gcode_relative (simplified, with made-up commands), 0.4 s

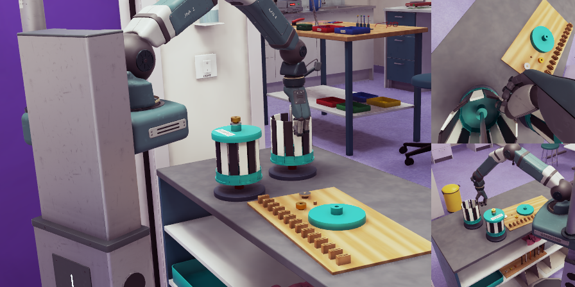R 677 -11 161, 36 48 -80, -48 -64 -60, 0, tips 17 45 122, 22 55 98, 5 59 104. Base. Camera -900 -1119 628, 71 65 -25, 66 -75 -6

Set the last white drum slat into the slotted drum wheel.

G91 G1 X-0.2 Y0.2 Z-0.6 A0.0 B0.0 C0.0 S5.9
M100 (thumb) -1.6 -15.7 5.5
M100 (index) 0.1 1.9 -0.1
M100 (middle) 0.0 1.9 -0.2
